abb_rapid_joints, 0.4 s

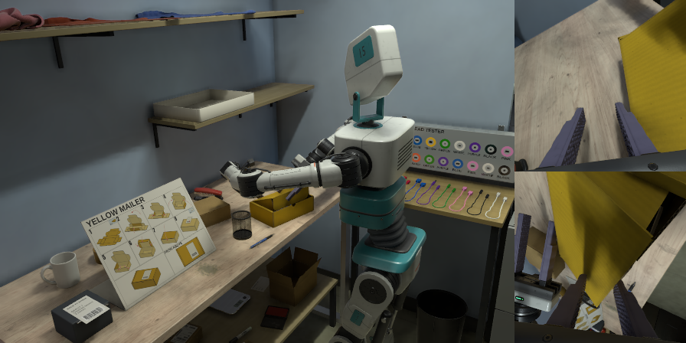R joints 78 42 -93 134 -139 51 19, 404 30 116, 43 63 -65, -90 20 -40, 44. L joints 80 27 -93 69 -54 52 -85, 568 -6 67, 3 -73 -69, -94 21 -26, 49. Torso joints 382. Base. Camera -466 1491 850, 53 -77 -35, -84 -55 -5
T_ROB_R: MoveAbsJ [78.5,41.9,-92.9,134.1,-139.3,50.8,18.9], vmax, fine, tool0;
T_ROB_R: g_MoveTo 44.2;
T_ROB_L: MoveAbsJ [80.4,27.3,-93.0,69.0,-53.8,51.8,-84.8], vmax, fine, tool0;
T_ROB_L: g_MoveTo 49.2;
Set_torso [381.7];
Set_base [0.0,0.0,0.0];

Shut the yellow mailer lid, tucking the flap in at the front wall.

T_ROB_R: MoveAbsJ [81.8,42.9,-94.7,125.7,-111.8,41.1,10.0], vmax, fine, tool0;
T_ROB_R: g_MoveTo 47.0;
T_ROB_L: MoveAbsJ [80.3,27.4,-93.0,69.2,-53.8,51.6,-84.7], vmax, fine, tool0;
T_ROB_L: g_MoveTo 49.6;
Set_torso [380.6];
Set_base [0.1,-0.1,0.0];
